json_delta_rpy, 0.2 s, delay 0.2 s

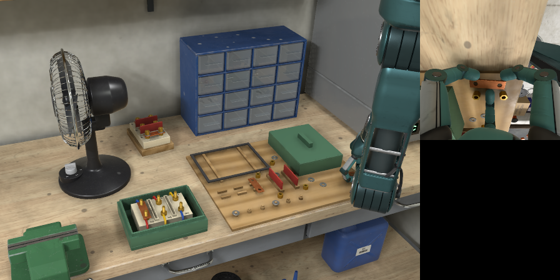R 188 -345 8, 0 0 -100, -45 89 0, 41, tips 0 -29 136, 25 14 136, -25 14 136. Base. Camera -69 836 833, 48 -70 -53, -82 -57 2

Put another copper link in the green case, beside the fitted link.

{"arm": {"grip": 0.19, "thumb": {"thumb_x": 0.0, "thumb_y": 1.1, "thumb_z": 0.0}, "index": {"index_x": -2.5, "index_y": -1.4, "index_z": 0.0}, "middle": {"middle_x": 2.4, "middle_y": -1.4, "middle_z": 0.0}}}
